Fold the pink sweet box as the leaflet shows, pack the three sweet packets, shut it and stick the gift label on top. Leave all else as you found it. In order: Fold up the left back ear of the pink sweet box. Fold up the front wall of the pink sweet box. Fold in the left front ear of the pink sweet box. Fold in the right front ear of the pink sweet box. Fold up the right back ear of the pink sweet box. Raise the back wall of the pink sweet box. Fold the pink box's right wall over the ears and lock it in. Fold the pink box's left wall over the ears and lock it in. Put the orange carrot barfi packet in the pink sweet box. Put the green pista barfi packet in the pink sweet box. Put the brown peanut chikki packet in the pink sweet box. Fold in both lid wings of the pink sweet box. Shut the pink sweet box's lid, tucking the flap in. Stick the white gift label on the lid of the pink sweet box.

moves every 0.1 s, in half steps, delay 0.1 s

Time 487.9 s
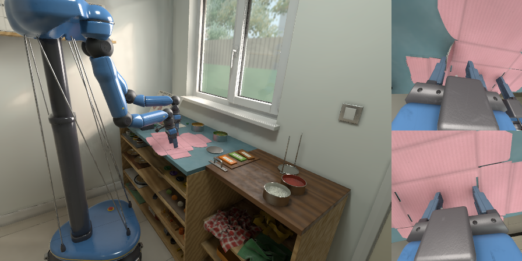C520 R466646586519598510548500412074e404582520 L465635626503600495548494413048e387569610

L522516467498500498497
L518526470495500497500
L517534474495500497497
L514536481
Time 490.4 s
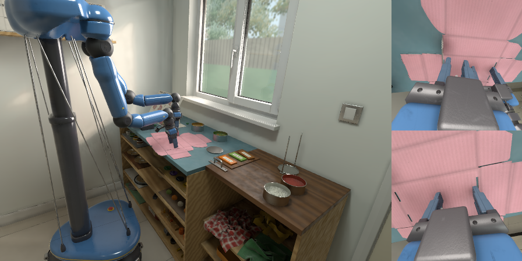C520 R466646586519598510548500412074e404582520 L465629619504600493535492406036e385571607

L472502491502536500500
L472504491504536501505
L474504491504536499500
L472504491502536500504
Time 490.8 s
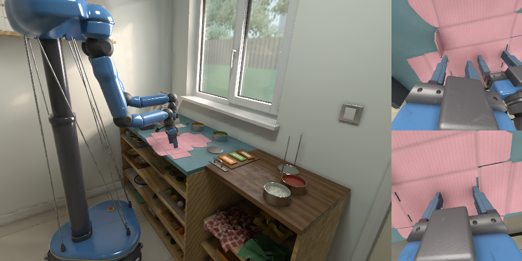C520 R466646586519598510548500412074e404582520 L459629617503600495511495401046e380574605

L472502491502536502500
L474502491502536502505
L474504491502536500500
L474504491502536500505
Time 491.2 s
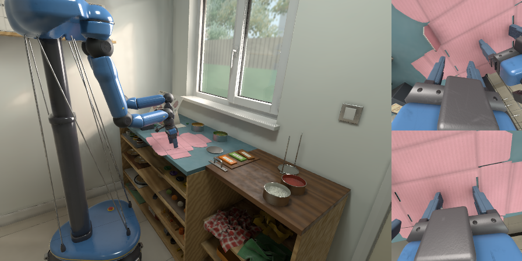C520 R466646586519598510548500412074e404582520 L453629615502600496483496402055e374577603

L474502491502536500500
L474502493504536499505
L474504493504536499500
L474504491502536502504
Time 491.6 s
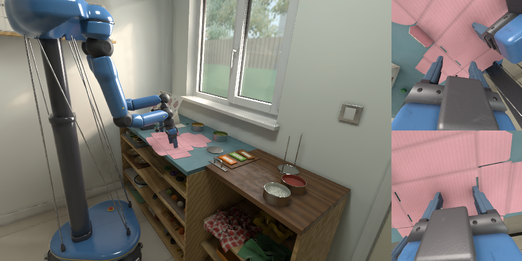C520 R466646586519598510548500412074e404582520 L446629612502600498455499410065e368580602

L474502491502536502500
L474502491502536500505
L474504491502536500500
L474504491504536499506
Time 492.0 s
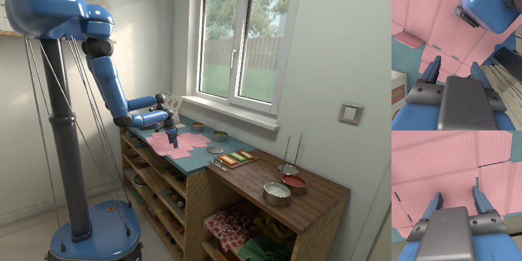C520 R466646586519598510548500412074e404582520 L439629610502600500432501427074e361582600

L473506489504536499500
L472514483502534502508
L474534471500526502500
L476550460500516500504
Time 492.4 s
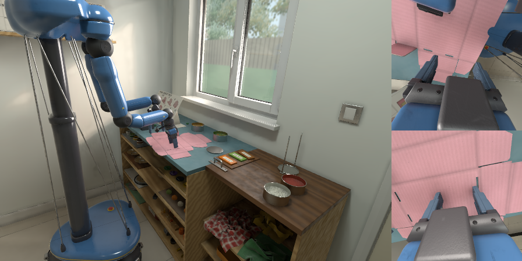C520 R466646586519598510548500412074e404582520 L432633605503600501414503449088e352584598

L480552461500508500500
L488540472
L497522486
L501508496
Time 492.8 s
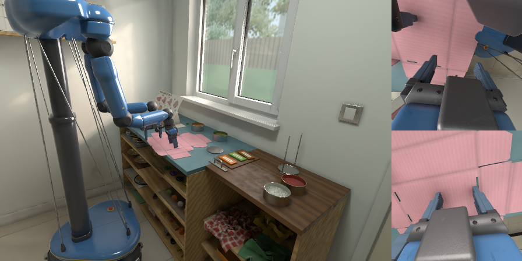C520 R466646586519598510548500412074e405582520 L429641599503600502412503452092e348584597

hold
hold
L505514505500500500500
L505526505
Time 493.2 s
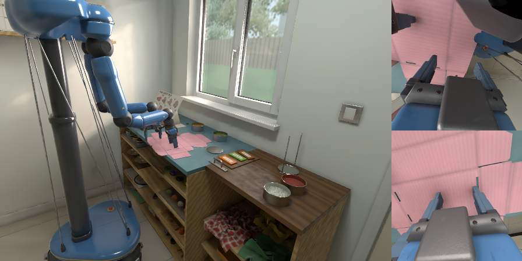C520 R466646586519598510548500412074e404582520 L429643598503600502412503452092e348584597

L505526503
L503524504500500500496
L503516504
L502508502
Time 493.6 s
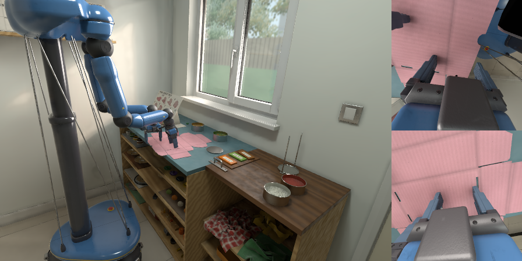C520 R466646586519598510548500412074e404582520 L429647599503600502412503452091e348584597

L502508502
L502510500498502502496
hold
L500510500498500502496
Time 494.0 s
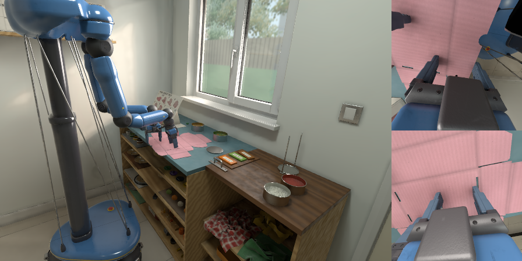C520 R466646586519598510548500412074e404582520 L429647599504600502412504452084e348584597

hold
L500510500498500502496
hold
L502510500499500504496
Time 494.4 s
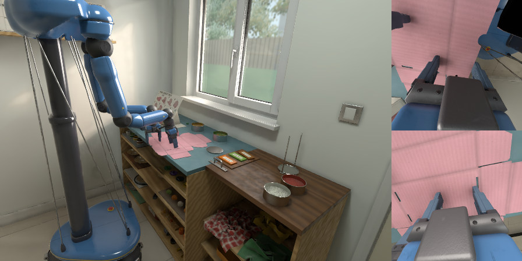C520 R466646586519598510548500412074e404582520 L429647599504600502412505452080e347584597

hold
L502508502495500507496
L502504502493500514500
L504502501490500520496
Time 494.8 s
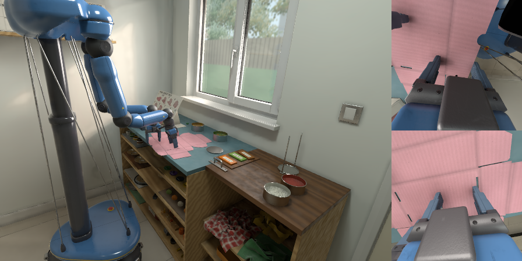C520 R466646586519598510548500412074e404582520 L429647599501600501412502452077e348584597

L505498503486500523500
L507498503485500526496
L507496505487500525500
L509496504487500525496
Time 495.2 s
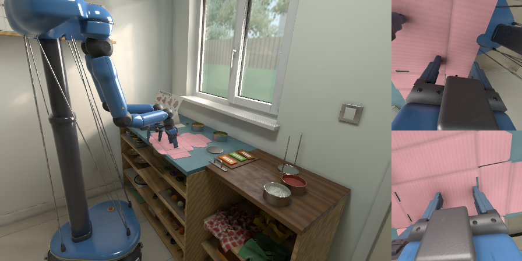C520 R466646586519598510548500412074e404582520 L429645599485599492413483453074e357583598

L509496504487500525520
L507494503491500516500
L502494502499500504500
L500494500503500493500
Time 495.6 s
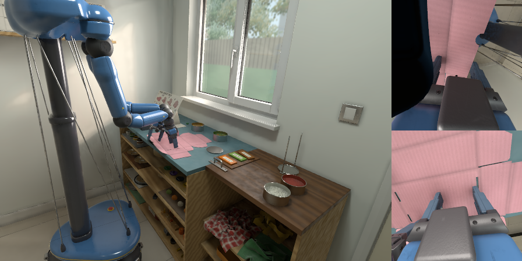C520 R466646586519598510548500412074e404582520 L429643599472595485417468455076e367580600

L500496500505500487500
L500498498509500484500
L498502498511500483500
L500512500512500479500
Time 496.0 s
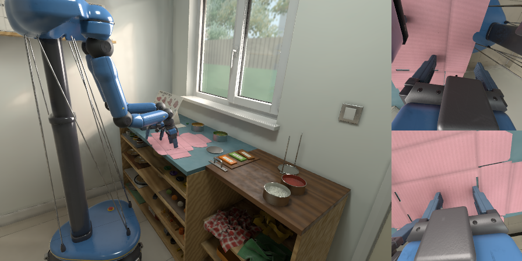C520 R466646586519598510548500412074e405582520 L429642598484598492414482453094e359582598

L500522502513500475500
L500522500515500473500
L504516501513500473500
L513506505510500480500
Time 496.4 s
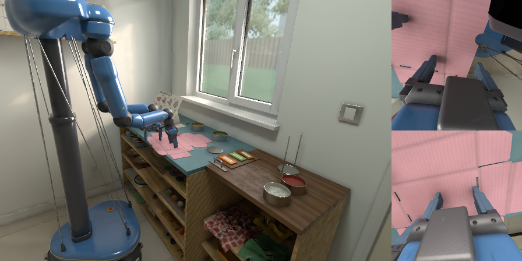C520 R466646586519598510548500412074e405582520 L428646598502600501412502452094e349584597

L518496511507500486500
L521494512504500491500
L518494511503500495500
L518488509
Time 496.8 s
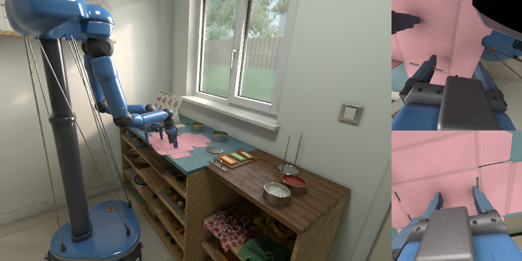C520 R466646587519598510548500412074e404582520 L431645600511599506413513453094e345585597

L520480508
L522472510500500500500
L527468511498498500500
L536468515498498500500
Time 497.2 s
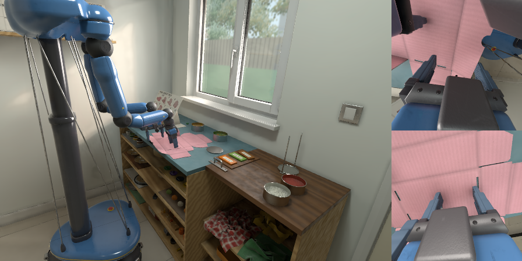C520 R467646587520598511547500412074e405582520 L433640601510599506412512453094e347584597

L545468519498498500500
L554476524498498500500
L557490527498498500500
L555504528
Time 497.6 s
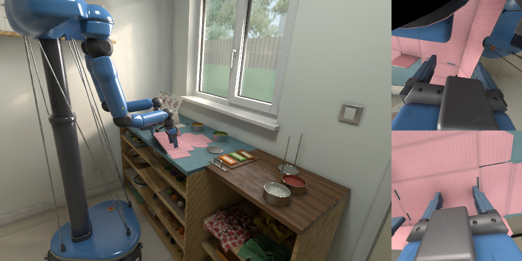C520 R467646587520597511547500412074e405582520 L440634605507600504412508453094e356583598

L550512527
L544520524501498496500
L539526521503498493500
L532530518
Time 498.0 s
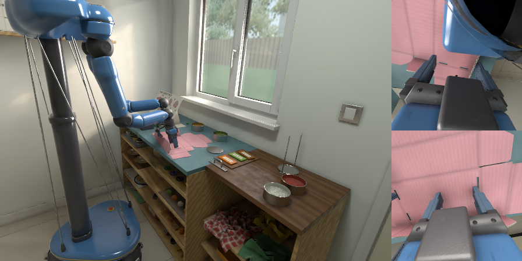C520 R467646587519598511547500412074e405582520 L450637610508600504412509452094e366580600

L523532514
L514524509
L509514506
L500492502504500497500
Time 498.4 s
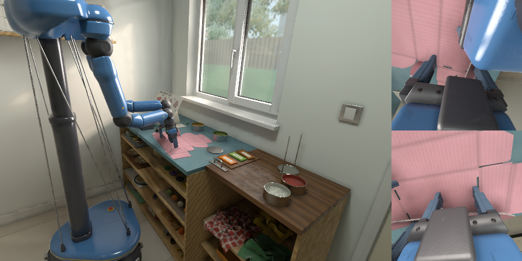C520 R467646587520597511547500412074e405582520 L453640612508600503412508452094e370579601

L489466496502500500496
L471442486500500502500
L454436477
L454460483
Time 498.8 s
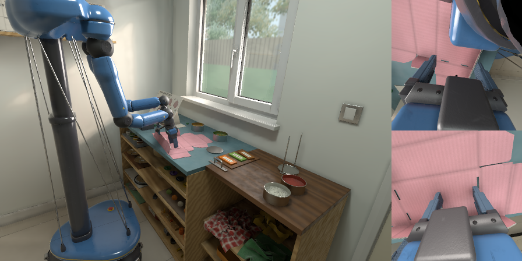C520 R467646587519598510547500412074e405582520 L447629609507600504412508453094e364581599

L456490495
L447502502500500500496
L432504506502500498500
L420504506502500498496
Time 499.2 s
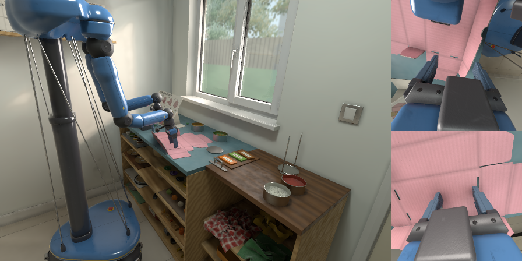C520 R467646587519598510547500412074e405582520 L436627608508600505412509453086e356583599

L416504507502500498500
L418504506501500496496
L427504504501500496500
L444504503502500498496
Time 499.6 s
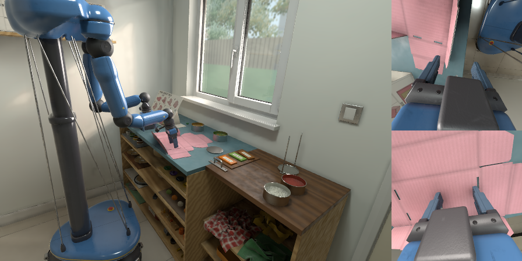C520 R467646587519598510547500412074e405582520 L418628609512599506413513453078e336585597

L462504504
L482502504500500502496
hold
L502502502500500500496
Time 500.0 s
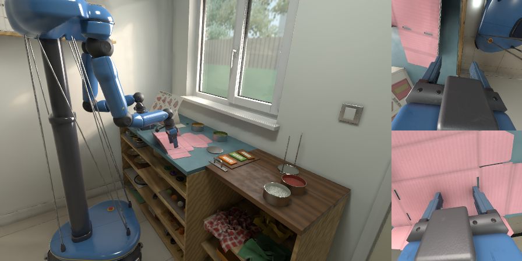C520 R467646587519598511547500412074e405582520 L410628610512599506413514453070e326584595

hold
L502500500500500500496
hold
L502508502
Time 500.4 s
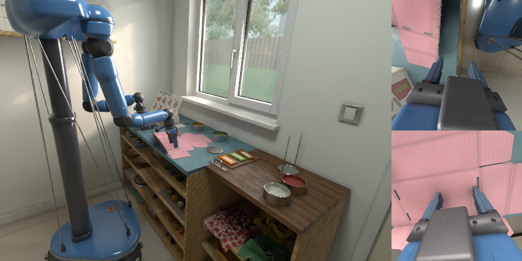C520 R467646587519598510547500412074e405582520 L410628610513599506413514453062e325584595

L505528505
L506546507500502500500
L506556507500504500500
L506558511500504500503
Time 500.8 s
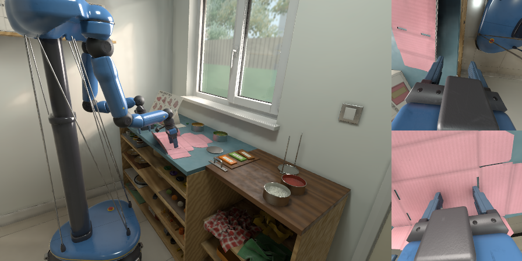C520 R467646587519598510547500412074e405582520 L411635611513599506412514454062e325584595

L513550522
L522534530500502500515
L535510532
L548492525500500500503
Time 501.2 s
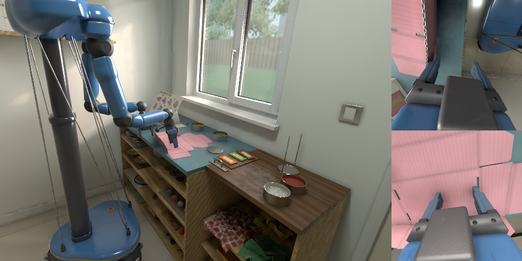C520 R467646587519598510547500412074e405582520 L414645616513599506411514456077e328584595

L558488505
L562492483502500500494
L558498464500500500500
L552504453500500500474
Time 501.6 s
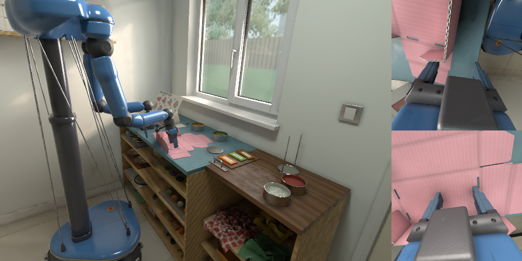C520 R467646587520598510547500412074e405582520 L426643615513599506412514455080e339585597

L538506454
L525506460500500500466
L517504472
L513502483498500502475
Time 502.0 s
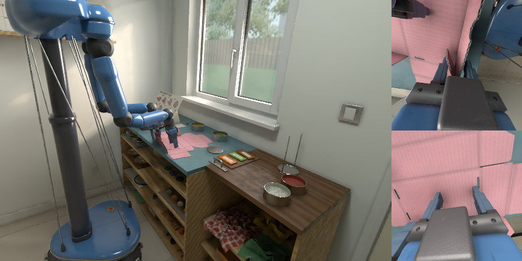C520 R467646587519598510547500412074e405582520 L434643605513599507412515455035e346584597

L510500490495502507500
L509498494494500509490
L507496496496500509500
L505494497
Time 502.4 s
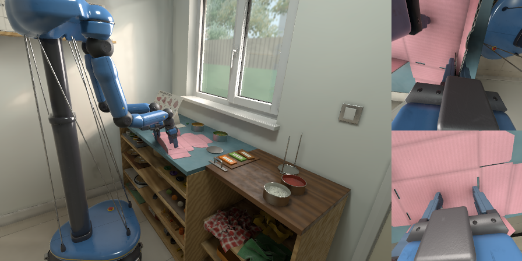C520 R467646587519598510548500412074e404582520 L435643604507600504411508455014e352584598

L505490497
L506484499498500500522
L508476500
L511464502498502500532
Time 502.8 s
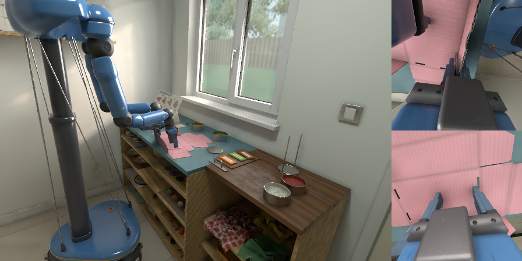C520 R467646587519598511548501412074e404582520 L436642603506600504411507454017e352584598

L506454507
L502448512500500500512
L503450514
L502462510
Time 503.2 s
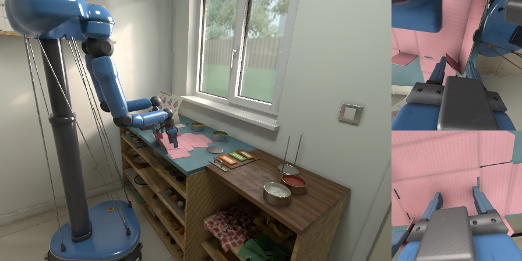C520 R467646587519598511548500412074e404582520 L436631605507600503411507455050e354583598

L503482505
hold
hold
hold
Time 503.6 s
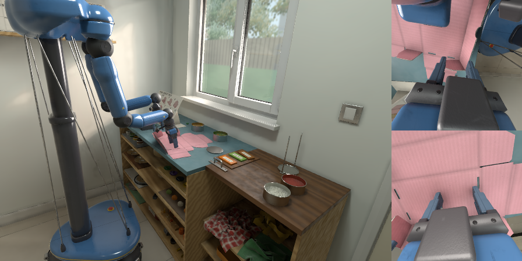C520 R467646587519598510548500412074e405582520 L437627606506600503411507455050e355583598

hold
hold
R497498495 L507502503498490498500
R498474492 L513502503497476496504
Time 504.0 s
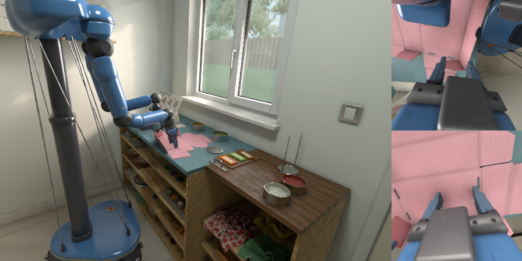C520 R466646586519598510548500412074e405582520 L437628606506600503412507454050e355583598

R505440493 L515500503497468496500
R504422489500498500500 L515498501497464496506
R494432481498486500500 L515498501497464495500
R487452474496474499497 L515500501497464495500
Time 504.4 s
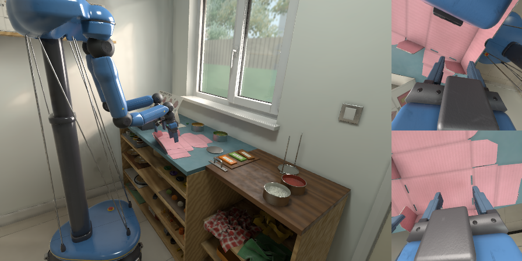C520 R467633584518598510550500413074e404583518 L440628607509600503426508433056e356583598

R482474473493468497500 L515500503497464495500
R480492471492464500500 L517500505497464495504
R480500471494462499500 L517500505497462496500
R480500471493464497497 L517500503497462496500
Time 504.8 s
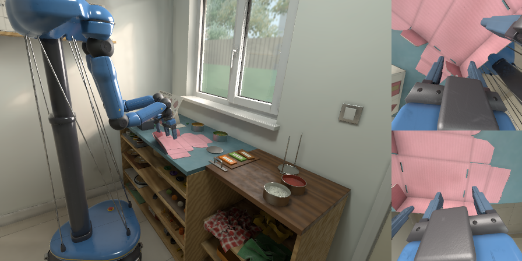C520 R463628578517598510571496429071e400584514 L444628607512599503448509415060e358583599

R478500472493464497500 L516500501497464495500
R478500472494464499500 L515498503497464495505
R480498471494464499500 L515498503497464495500
R480498471493464497500 L515500503495464495500
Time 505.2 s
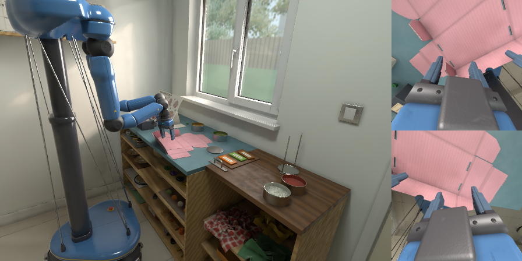C520 R458628572515598510587492452069e396585509 L447627608514599504475508403065e360582599

R478500472493464497500 L515502503495464495500
R478500472493464497496 L517500503497464495504
R480500469492464500500 L517498503497464496500
R480500469492464500495 L515500503497464496500
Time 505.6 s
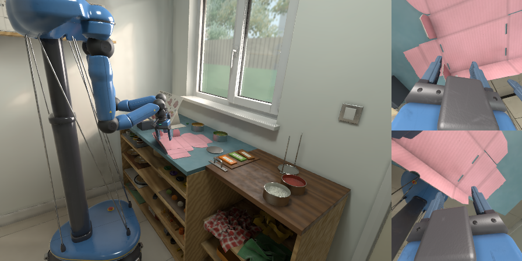C520 R453628564514599509598488483065e390585503 L452627609516598506507505400069e363581599

R480500471493464497500 L515500505497464495500
R478500472493464497500 L515500505497464495505
R478498472494464499500 L515508503497464495500
R480498471494464499497 L515522501497466495500
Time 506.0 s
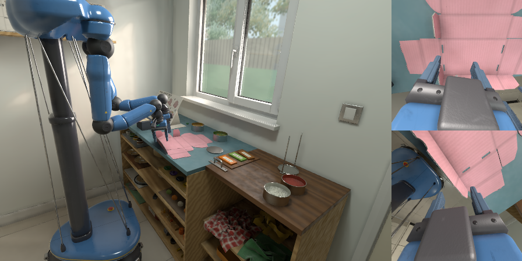C520 R449628559513599508599486508064e386585499 L455628610518598508532502405074e365581599

R480498471493464497500 L509548502497478496500
R480500471493464497500 L504568501500490498500
R483500475494468499500 L500568502
R486498480496474499500 L498556500500500500500
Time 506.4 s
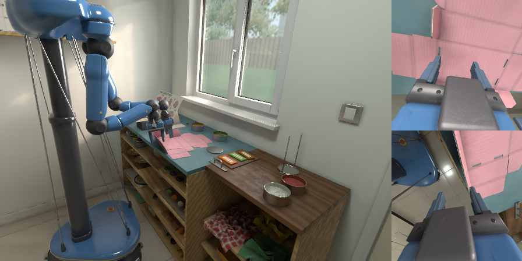C520 R444628552512599507591486538061e380584493 L457641610519598510545500411074e366580599

R492500489498486498500 L498546500
R497500496 L500534500
L500522500
hold
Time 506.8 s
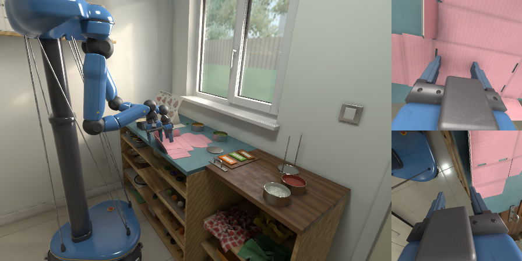C520 R442627550513599507588485544061e379583492 L456646610519598509545500411074e366580599

L498522500
hold
hold
hold
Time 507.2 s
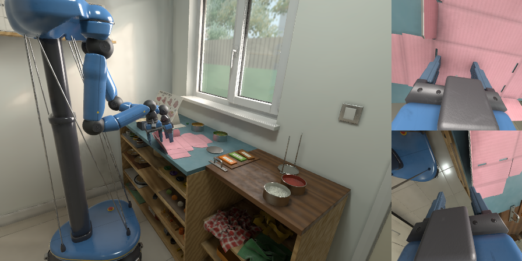C520 R442628550513599506589486544061e379583492 L456646610519598509545500411074e367580599

R505500503
hold
hold
R504502501
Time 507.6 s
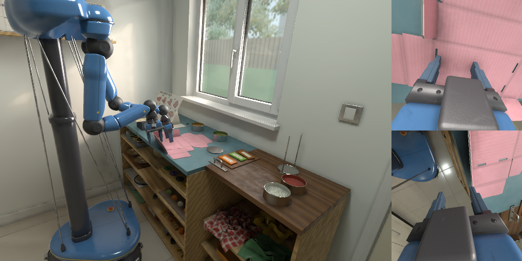C520 R442628550513599506589486544061e379583492 L456646610519598509545500411074e367580599

hold
hold
R504520501
R504542499
R502556498
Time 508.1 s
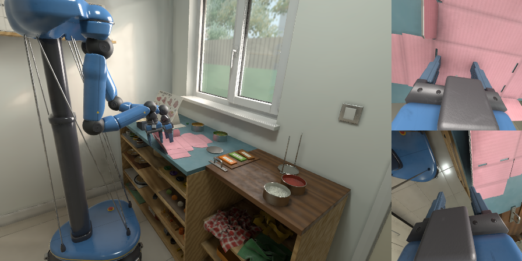C520 R443631550513599506589486544061e379583492 L456646610519598509545500411074e367580599

R504560497500498500504
R516556497
R528546496500500502516
R542520506
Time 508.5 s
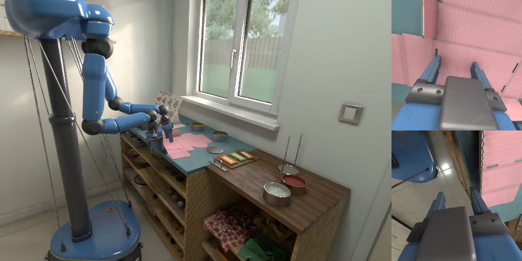C520 R444643549513599506588486545062e378583491 L456646610519598509545500411074e367580599

R549496519500500500511
R541488541
R528490558500500500493
R512496567
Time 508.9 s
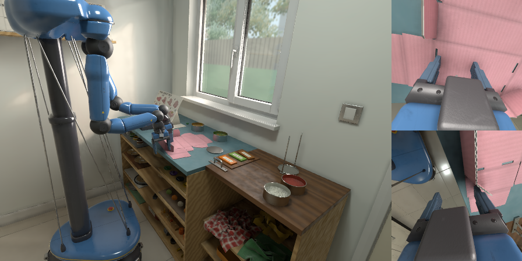C520 R453643557512599506589486544080e387585500 L456646610519598510545500411074e367580599

R497502568500500500473
R488506560
R483506548500498500462
R486506533
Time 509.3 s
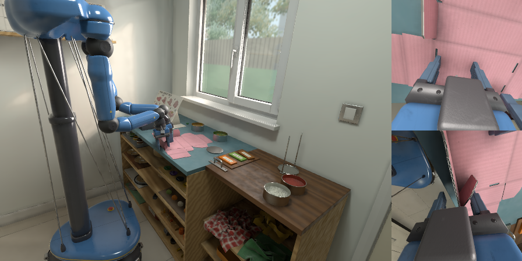C520 R451643568513599506589486544050e391585504 L456646610519598509545500411074e367580599

R495502524500500502471
R501500516497500507500
R505498513494500511500
R502498512496500511496
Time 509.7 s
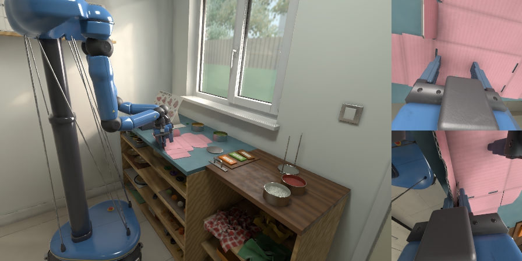C520 R450643572510599504589489545015e394585507 L456646610519598509545500411074e367580599

R502496510
R502492508500498502503
R502488510500498502523
R504478509
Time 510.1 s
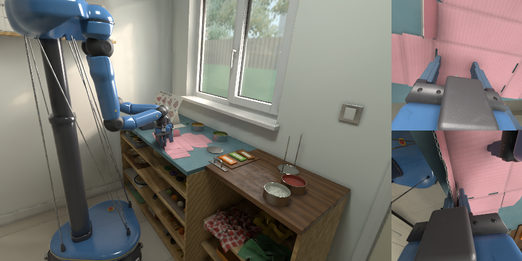C520 R450643573507600503589493545014e396585510 L456646610519598509545500411074e366580599

R508468509502498502533
R510458500
R513446495500502500508
R523450493498512502500
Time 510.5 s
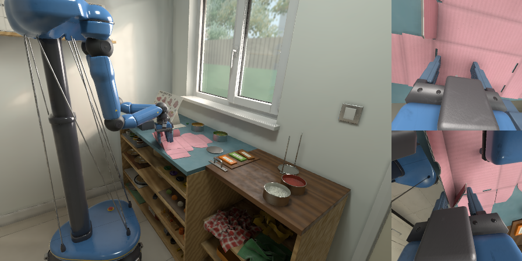C520 R451633574507600504589492545050e397584511 L456646610519598509545500411074e367580599

R531462494499522504500
R534482497501530504500
R532498498500536502500
R533502500500536502500
